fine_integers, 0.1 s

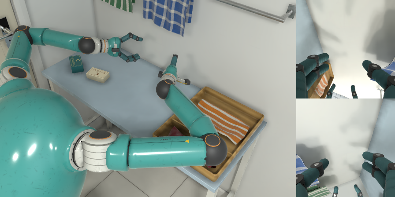R 633 -100 194, 84 48 -26, -29 -1 -96, 66, tips 0 -42 146, 12 41 146, -12 41 146. L 631 103 198, 83 -49 -25, 28 -1 96, 65, tips 0 42 146, 12 -40 147, -12 -41 146. Base. Camera -223 -694 966, 56 48 -68, 66 -75 1
63318,-9998,19359,-15622,10513,-6350,6558,0,-4197,14564,1152,4068,14648,-1152,4074,14645,63141,10273,19804,15549,10347,6291,6539,0,4192,14552,1152,-4049,14661,-1152,-4065,14650,0,0,0

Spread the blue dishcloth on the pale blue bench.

64271,-9684,20658,-15137,9523,-6853,6583,0,-4223,14565,1152,4098,14650,-1151,4067,14630,64091,10538,20997,15157,9343,6847,6580,0,4216,14553,1151,-4080,14663,-1152,-4097,14652,1,-18,-1
